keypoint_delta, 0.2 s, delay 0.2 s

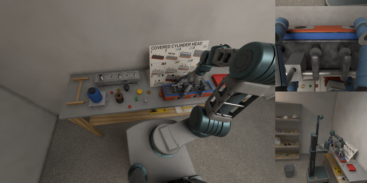R 363 626 423, 0 100 -1, -78 1 62, 160, tips 0 -91 158, 91 0 158, 0 90 158, -90 0 158. Base. Head -10 58. Camera 696, 0 85 53, 100 0 0

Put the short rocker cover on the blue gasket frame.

R500491500t500498500i501500500m500502500r498500500 B500500500
